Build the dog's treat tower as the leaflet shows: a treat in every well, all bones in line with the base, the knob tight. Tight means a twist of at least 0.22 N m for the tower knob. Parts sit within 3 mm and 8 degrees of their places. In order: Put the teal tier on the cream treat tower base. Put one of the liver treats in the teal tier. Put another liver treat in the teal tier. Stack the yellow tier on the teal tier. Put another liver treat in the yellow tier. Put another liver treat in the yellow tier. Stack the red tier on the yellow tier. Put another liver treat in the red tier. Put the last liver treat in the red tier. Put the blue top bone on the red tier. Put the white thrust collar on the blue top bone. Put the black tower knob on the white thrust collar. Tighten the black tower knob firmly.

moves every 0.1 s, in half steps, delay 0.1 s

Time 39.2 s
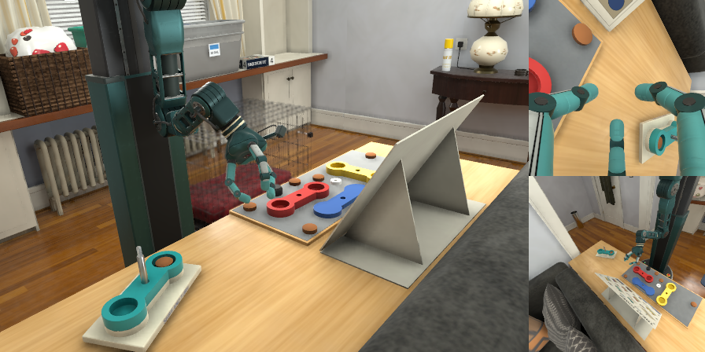C522 R496600466529565430439457434049t500467653i528516652m472516652e431578544

R588508594503476497500
R587508597503476497500
R585510599503476497500
R583510603505476496500
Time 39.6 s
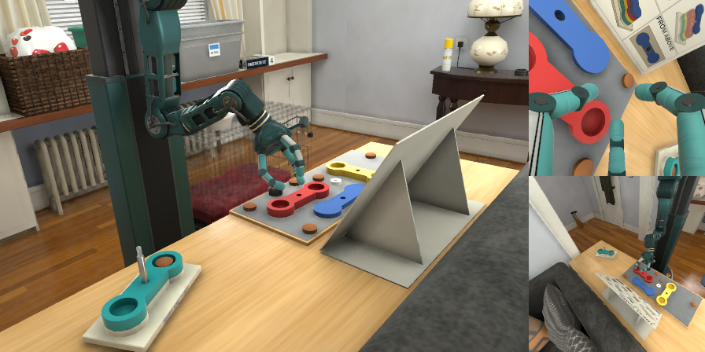C522 R515602487541565437450458424049t500467653i528516652m472516652e428578540

R579510604505476496500
R577510605503476497500
R577510605503476497500
R578510607504478498500
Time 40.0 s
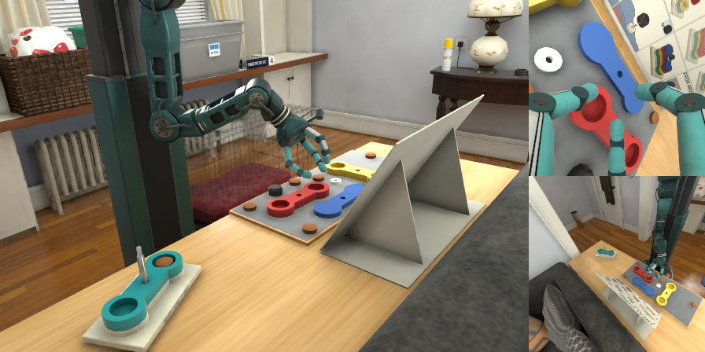C522 R532604509553565446462461416049t500467653i528516652m472516652e433579535

R578508607504478498500
R580506606504476498500
R579506604502476499500
R579502604502478499500
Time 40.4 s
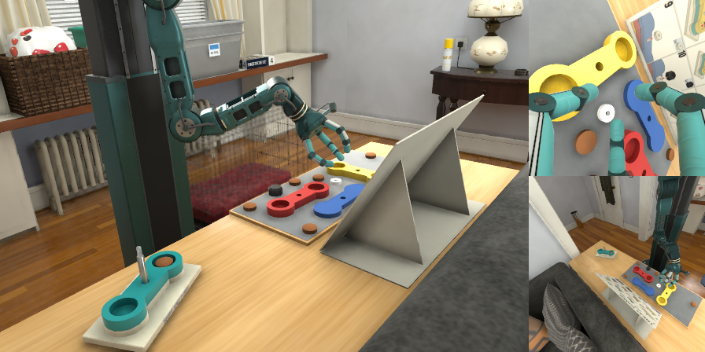C522 R549606532561566456476462411049t500467653i528516652m472516652e446579535

R578500607502478499500
R575498606502478499500
R569500597500480500500
R560502584500482500500
